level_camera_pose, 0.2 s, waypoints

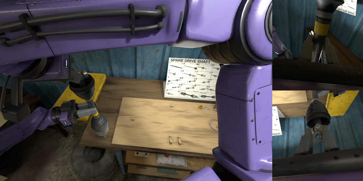R -184 212 261, -3 79 61, -100 1 -6, 26. L -184 424 319, 97 -1 25, -25 0 97, 25. Base. Head -23 45. Camera 714, 0 71 71, 100 0 0
R454553315497579561400501494026 L454606330597499525475500597025 B500500500 E500500

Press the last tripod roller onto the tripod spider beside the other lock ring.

R454557316496578562400501492000 L454606330597498525475500597015
